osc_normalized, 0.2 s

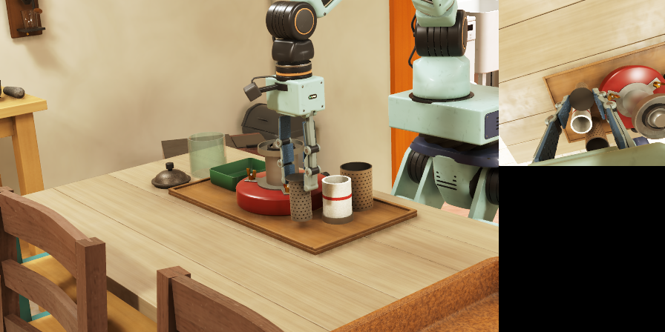R 595 135 108, 0 0 -100, -3 -100 0, 50. Base. Camera 1494 1187 547, -57 -77 -29, -79 61 -7

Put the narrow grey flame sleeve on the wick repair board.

[0.000, -0.004, -0.072, 0.000, 0.000, 0.000, 0.35, 0.000, 0.000, 0.000]
